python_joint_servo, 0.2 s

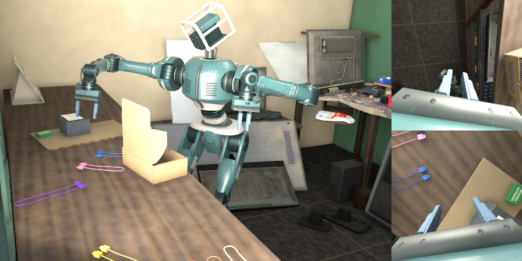R joints 110 70 -106 95 92 -79 3, 498 -404 945, 23 2 -97, 36 -93 7, 73. L joints 84 81 -65 129 -84 100 -97, 349 327 977, 13 -1 -99, 57 -82 8, 22. Torso joints 323. Base. Camera 1936 939 1516, -84 -44 -31, -48 88 3
right.servo_j([1.917, 1.218, -1.855, 1.660, 1.612, -1.385, 0.053])
right.gripper.move(0.073)
left.servo_j([1.466, 1.415, -1.134, 2.244, -1.470, 1.746, -1.700])
left.gripper.move(0.022)
torso.move(0.323)
base.move(0.000, 0.000, 0.000)

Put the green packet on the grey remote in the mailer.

right.servo_j([1.922, 1.259, -1.878, 1.524, 1.602, -1.338, 0.037])
left.servo_j([1.467, 1.414, -1.133, 2.243, -1.469, 1.748, -1.700])
